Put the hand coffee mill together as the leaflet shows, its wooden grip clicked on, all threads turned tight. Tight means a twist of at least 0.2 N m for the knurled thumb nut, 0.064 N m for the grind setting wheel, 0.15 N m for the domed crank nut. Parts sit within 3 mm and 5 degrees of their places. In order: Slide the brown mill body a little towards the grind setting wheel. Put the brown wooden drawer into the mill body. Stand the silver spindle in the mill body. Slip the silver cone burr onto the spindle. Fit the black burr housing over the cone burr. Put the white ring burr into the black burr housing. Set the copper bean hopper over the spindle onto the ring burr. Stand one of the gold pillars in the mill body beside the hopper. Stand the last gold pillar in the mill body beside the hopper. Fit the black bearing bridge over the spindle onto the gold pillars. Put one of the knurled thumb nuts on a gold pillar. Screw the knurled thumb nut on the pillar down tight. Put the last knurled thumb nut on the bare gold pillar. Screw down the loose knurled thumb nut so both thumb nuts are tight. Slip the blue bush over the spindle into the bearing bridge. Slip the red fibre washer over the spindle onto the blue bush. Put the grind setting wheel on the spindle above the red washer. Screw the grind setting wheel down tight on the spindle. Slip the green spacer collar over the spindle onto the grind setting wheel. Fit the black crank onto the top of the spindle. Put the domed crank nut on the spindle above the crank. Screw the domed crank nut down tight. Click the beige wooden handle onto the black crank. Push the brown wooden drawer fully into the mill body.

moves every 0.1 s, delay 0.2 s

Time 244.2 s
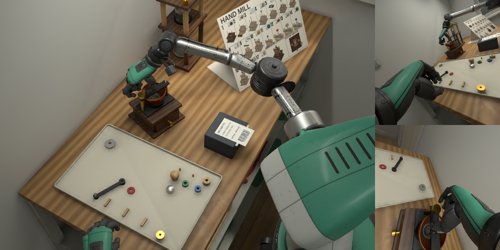C551 R458750485499600500405499470019t516523606i517571608m506544574r490540566l479539560e559718474 L447759364514584553521550416016t515468624i521438625m504438625r487437622l472435609e501755263

hold
Rt501503500i501495500
Rt500502500i500495500
Rt500502500i500495500
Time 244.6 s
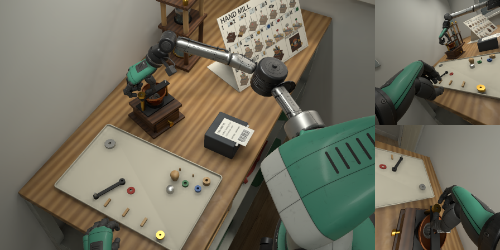C551 R458750485499600500405499470013t517527606i518566608m506544574r490540566l479539560e559718474 L447759364514584553521550416016t515468624i521438625m504438625r487437622l472435609e501755263

R500500500t500498500i500499500
R500502500t501510496i502490494m500500498r500500499l500500499
R501505500t502521490i504481487m500500497r500500497l500500497
R501506500t503528485i506475482m500500497l501500497
R500507500m500500497r500500497
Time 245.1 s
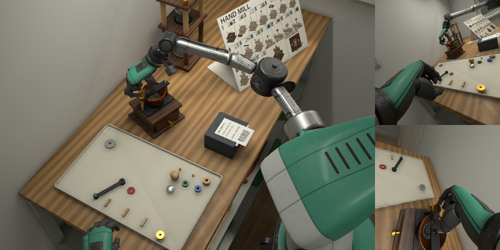C551 R458750485499600500405499470011t517527606i518563608m507544573r490540565l478539559e559719475 L447759364514584553521550416016t515468624i521438625m504438625r487437622l472435609e501755263

Rt503528485i506472481m500500497r500500497l501501498
Rm500500497l501500498
R499508500i507472480m500500497r500500497l500500498
Rm500500497r500501497l500500498
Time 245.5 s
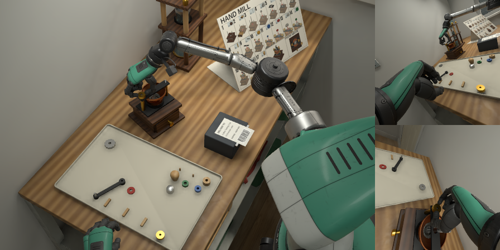C551 R458750485499600500405499470010t517529606i517564608m507544569r490540561l479540555e559719475 L447759364514584553521550416016t515468624i521438625m504438625r487437622l472435609e501755263

hold
R499507500500501499500m500500497r500501498l500501498
R499507500500504499500
R499507500501507499500t504527484m500501498r500501498l500501498
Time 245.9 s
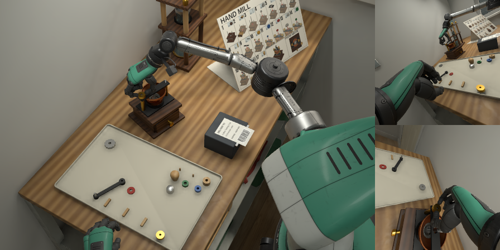C551 R458750485499600500404499471010t517529606i517564608m507544565r490541558l478540553e559719474 L447759364514584553521550416016t515468624i521438625m504438625r487437622l472435609e501755263

R499507500501510500500
R500507500500510500500
R500507500499510499500t503527484m500500499r500501499l500501499
R500507501500510499500
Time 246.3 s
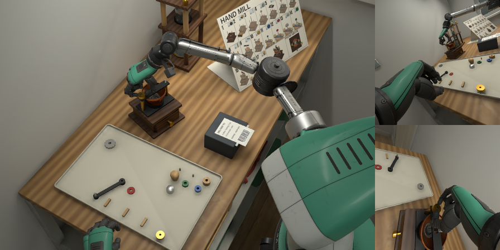C551 R458750485499600501402499480011t518529606i517564608m507545563r490542557l478541551e561719475 L447759364514584553521550416016t515468624i521438625m504438625r487437622l472435609e501755263

R499507500500510499500
R499507501500510500500
R499507501500510500500
R500507501500510500500
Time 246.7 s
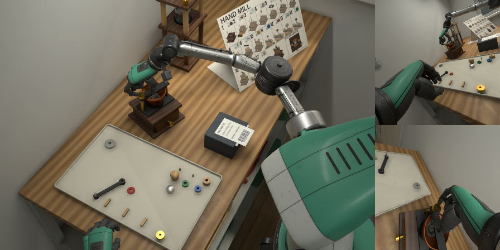C551 R458750485499600500400499495011t517529606i517565608m507545563r490542556l478542551e563718476 L447759364514584553521550416016t515468624i521438625m504438625r487437622l472435609e501755263

R500507501500510499500
R499507501500511499500
R499508501500511499500
R500508501500510500500
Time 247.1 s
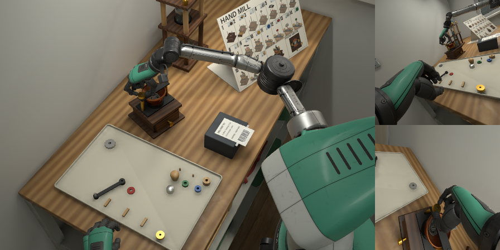C551 R458750484499600500400499507011t517529606i517565608m507545563r490542556l478542551e564718476 L447759364514584553521550416016t515468624i521438625m504438625r487437622l472435609e501755263

R499507501500510499500
R499507501500510499500
hold
hold
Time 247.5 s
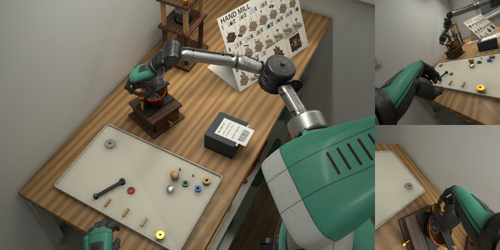C551 R458750484499600500403499523011t517529606i517565608m507545563r490542556l478542551e564718476 L447759364514584553521550416016t515468624i521438625m504438625r487437622l472435609e501755263

hold
R499508501500503499500
R499508501500507500500
R500508501500510500500
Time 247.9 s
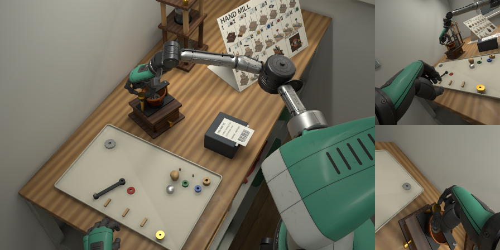C551 R458750484499600500403499526011t517529606i517565608m507545563r490542556l478542551e564718476 L447759364514584553521550416016t515468624i521438625m504438625r487437622l472435609e501755263

R499507501500511499500
R499508501500512499500
R499508501500512499500
R500508501500511499500
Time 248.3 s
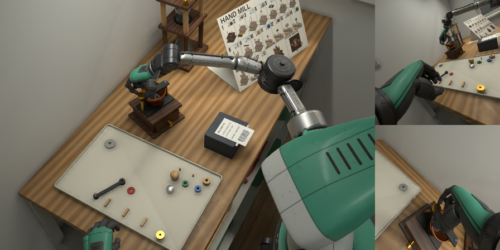C551 R458750484499600500408499539010t517529606i517565608m507545563r490542556l478542551e564717476 L447759364514584553521550416016t515468624i521438625m504438625r487437622l472435609e501755263

R500508501500511499500
R500508501500511500500
R500508501500512499500
R499508501500509499500
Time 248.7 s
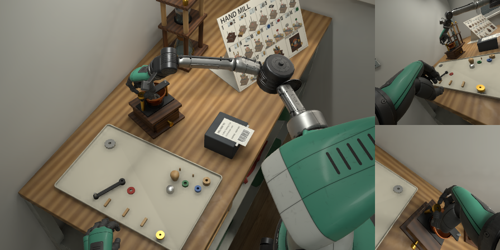C551 R458750484499600501416499554010t517529606i517565608m507545563r490542556l478542551e563717476 L447759364514583553521550416016t515468624i521438625m504438625r487437622l472435609e501755263

R499508501500505499500
hold
hold
R500508502500502499500
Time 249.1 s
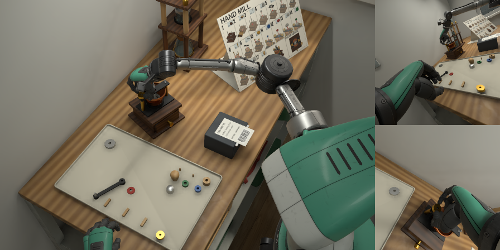C551 R458750484499600501419499559010t517529606i517565608m507545563r490542556l478542551e562716475 L447759364514584553521550416016t515468624i521438625m504438625r487437622l472435609e501755263

R500508501500505499500
R500508501500509499500
R500507501499511499500
R500508501499511499500
R500508501500511499500
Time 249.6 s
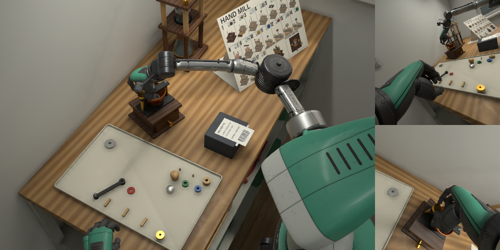C551 R458750484499600501424499565010t517529606i517565608m507545563r490542556l478542551e560716475 L447759364514584553521550416016t515468624i521438625m504438625r487437622l472435609e501755263

R500508501500512499500
R500507501500512499500
R500508501500512499500
R500508501500512500500
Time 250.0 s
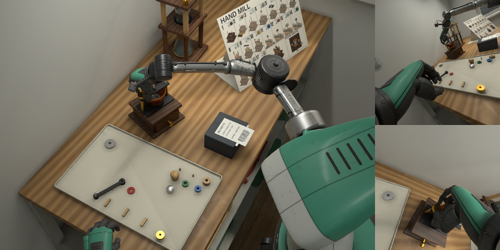C551 R458750484499600500436499577010t516529606i517565608m507545563r490542556l478542551e558715474 L447759364514584553521550416016t515468624i521438625m504438625r487437622l472435609e501755263

R500508501500511500500
R500508501500507499500
hold
hold
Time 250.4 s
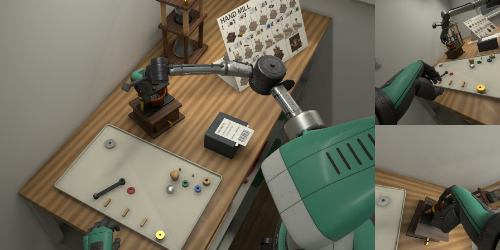C551 R458750484499600501447499585010t516530606i517565608m507545563r490542556l478542551e556715473 L447759364514583553521550416016t515468624i521438625m504438625r487437622l472435609e501755263

R500507502500502499500
R500508502500506499500
R501508501500509499500
R501508501499511499500
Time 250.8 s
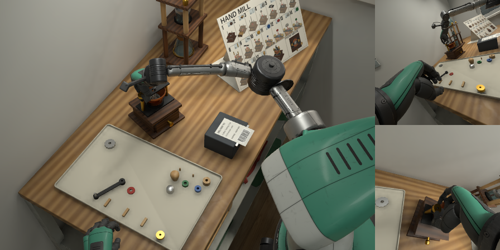C551 R458750484499600501449499586010t516530606i517565608m507545563r490542556l478542551e555715472 L447759364514584553521550416016t515468624i521438625m504438625r487437622l472435609e501755263

R500507501499512499500
R501508501500512499500
R501508501500512499500
R501508501500512499500
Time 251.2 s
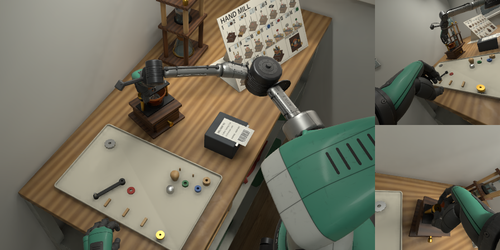C551 R458750484499600500461499592010t515530606i517565608m507545563r490542556l478542551e552714470 L447759364514584553521550416016t515468624i521438625m504438625r487437622l472435609e501755263

R501507501500512499500
R501508501500512499500
R502508501499512499500
hold
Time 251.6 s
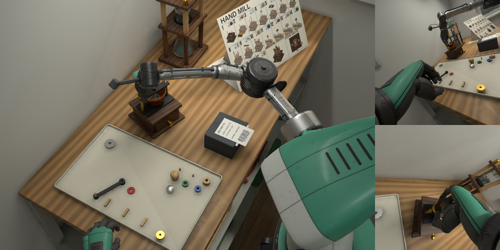C551 R458750484500600501475499597010t514530606i518566608m507545563r490542556l478542551e548714468 L447759364514584553521550416016t515468624i521438625m504438625r487437622l472435609e501755263

R502508501500504499500
hold
hold
R502508502499502499500t508526485r500501500
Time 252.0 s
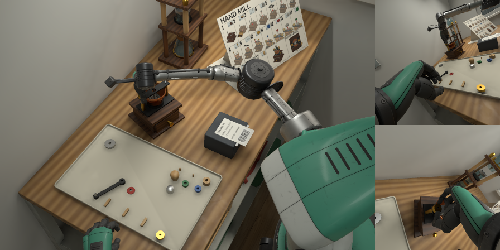C551 R458750484500600501483499598010t513530606i518566608m507545563r490542556l478542551e547714467 L447759364514584553521550416016t515468624i521438625m504438625r487437622l472435609e501755263

R502507501499506499500
R502508501500510499500
R502508501500512500500
R502507501500512500500
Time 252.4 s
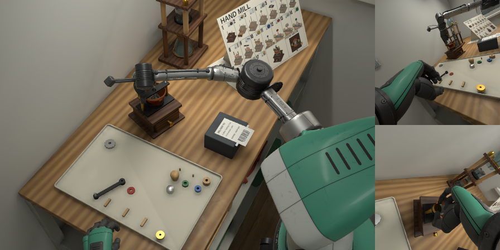C551 R458750484500600501490499600010t514530606i518566608m507545563r490543556l478542551e545714466 L447759364514584553521550416016t515468624i521438625m504438625r487437622l472435609e501755263

R502507501500512499500
R502506501500511499500
R502506501499508499500t510526484
hold
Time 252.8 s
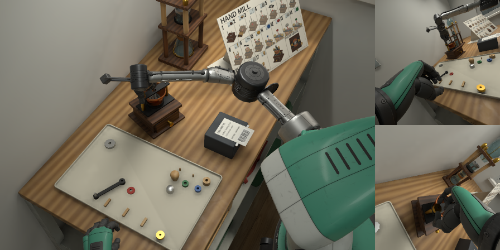C551 R458750484500600501504499600010t512530606i518565608m507545563r490543556l478542551e542714464 L447759364514584553521550416016t515468624i521438625m504438625r487437622l472435609e501755263

hold
R500500501500500500500
hold
hold
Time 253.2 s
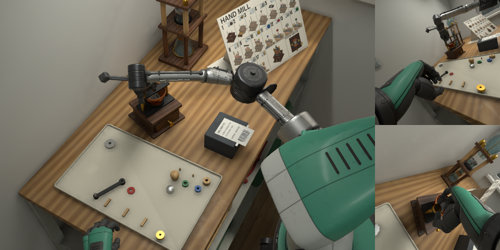C551 R458750484500600500504500600010t513530606i518565608m507545563r490543556l478542551e541714463 L447759364514584553521550416016t515468624i521438625m504438625r487437622l472435609e501755263

hold
R500500500500500500500
hold
hold
Rt511527483
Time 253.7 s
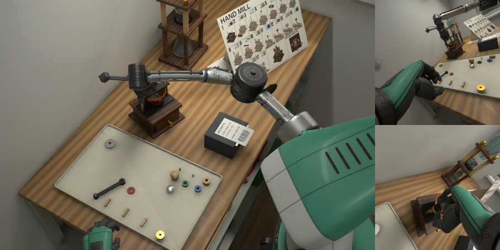C551 R458750484500600500504500600010t513530606i518565608m507545563r490543556l478542551e542714464 L447759364514584553521550416016t515468624i521438625m504438625r487437622l472435609e501755263

Rt510527485i506472482
Rt505513494i502485493
Rt499500500i500499500
Rt500499500i500501500
Rt500498500i500503500
Rt500497500i500503500
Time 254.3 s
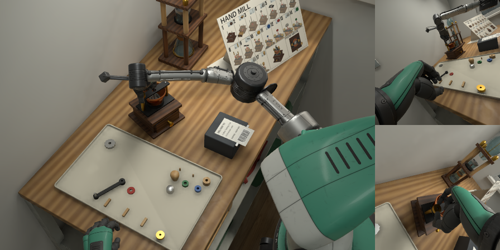C551 R458750484500600500504500600011t513529607i518565608m507545563r490543556l478542551e541714464 L447759364514584553521550416016t515468624i521438625m504438625r487437622l472435609e501755263

Rt500496500i500504500
Rt502496500i500504500m500499505r500499502l500499501
Rm500498507r500498506l501498505
Rt503499499i500501499m500499509r500498504l500498504
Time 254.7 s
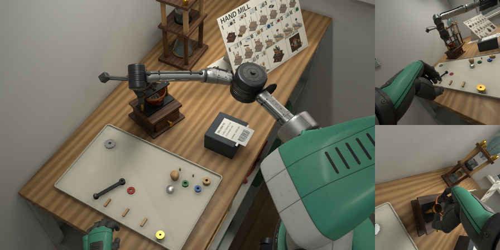C551 R458750484500600500504500600018t514524607i518570608m507544565r490542557l478541551e541714463 L447759364514584553521550416016t515468624i521438625m504438625r487437622l472435609e501755263

Ri499500499r500497504l501498506
Rm500501504r500498503
Rt501500500r500499503l501500504
Rl500500502
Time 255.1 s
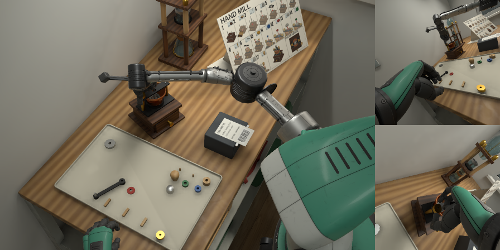C551 R458750484500600500504500600018t516524606i517570608m507543573r490539562l479539557e541714463 L447759364514584553521550416016t515468624i521438625m504438625r487437622l472435609e501755263

Rm500500501r500500502
Rr500500502
R501496500500502500500
R502491500500503500500r500501501
R502485500
R501481500
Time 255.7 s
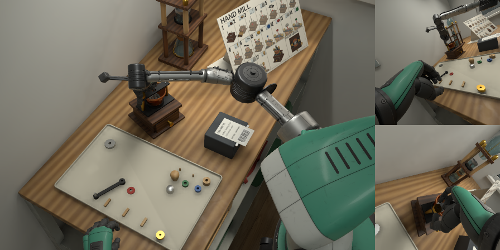C551 R458749484500600500507500600018t517524606i517571608m507544574r490539566l478539559e541713463 L447759364514584553521550416016t515468624i521438625m504438625r487437622l472435609e501755263

R500484500
hold
hold
hold
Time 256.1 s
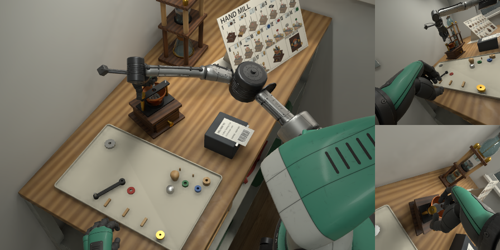C551 R458743484500600500507500600018t517524606i517571608m507544574r490540566l478539559e540711462 L447759364514584553521550416016t515468624i521438625m504438625r487437622l472435609e501755263

R501500500
hold
Rt500499502i499501503
Rt501494510i498509512
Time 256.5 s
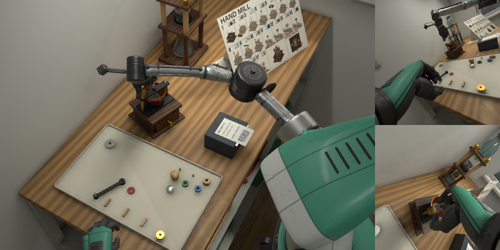C551 R458743484500600500507500600018t517524606i517571608m507544574r490540566l478539559e540711462 L447759364514584553521550416016t515468624i521438625m504438625r487437622l472435609e501755263

Rt502481517i498522517
Rt499471515i499529512
Rt500472506i501523503
Rt497483500i501512499
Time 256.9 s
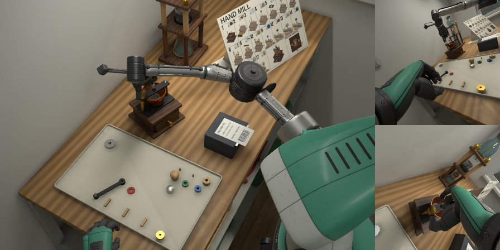C551 R458743484500600500507500600048t518505623i514594625m507544574r490540566l478539559e540711462 L447759364514584553521550416016t515468624i521438625m504438625r487437622l472435609e501755263

Rt498492498
hold
hold
hold
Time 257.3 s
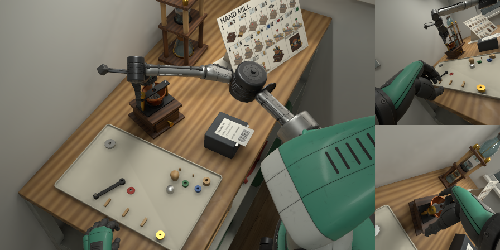C551 R458743484500600500507500600072t515488623i515605624m507544574r490540566l478539559e540711462 L447759364514584553521550416016t515468624i521438625m504438625r487437622l472435609e501755263

R501489497t500510502i500489502
R502480491500499500500t500515502i500484502
R504482476501493500500t500516501i500484501
R506495461501486499500t500511500i500488500
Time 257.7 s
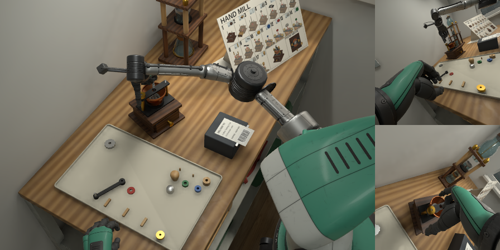C551 R459739483500600500506500600059t515496625i515595625m507544574r490540566l478539559e540710461 L447759364514584553521550416016t515468624i521438625m504438625r487437622l472435609e501755263

R509507452500483499500t500510500i500489500e514500511
R510515447499482500500t500512500i500488500
R510519445499481500500t500507500i500495500
R509520444500481500500t502523496i502480496m500500498r500500498l501500498
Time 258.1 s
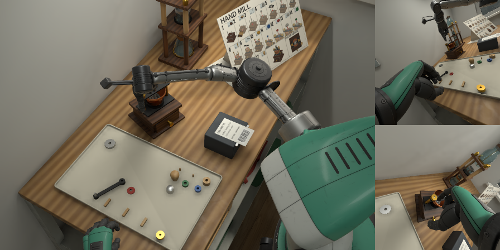C551 R462741462500600501481499598033t515513625i515578626m507544574r490540566l478539559e545710465 L447759364514584553521550416016t515468624i521438625m504438625r487437622l472435609e501755263

R509520444500482499500t500501500i500498500m499500500r499500500l501500500
R510520444499482499500t500499500i499500500e497504499
R510519444499481499500t499494501i499508501m500500501r500500501e495503497
R510519444499481500500l500500501e492504495
